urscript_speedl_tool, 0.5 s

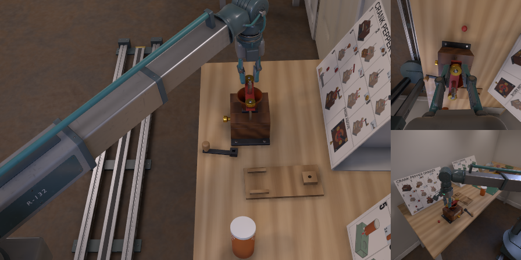R 85 947 1083, 0 100 0, 99 0 11, 25. Camera 1096, -5 73 68, 100 7 0

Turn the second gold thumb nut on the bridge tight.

speedl(in_tool([-0.001, 0.000, 0.000, 0.00, 0.00, 1.05]), a=5)
rq_move(162)
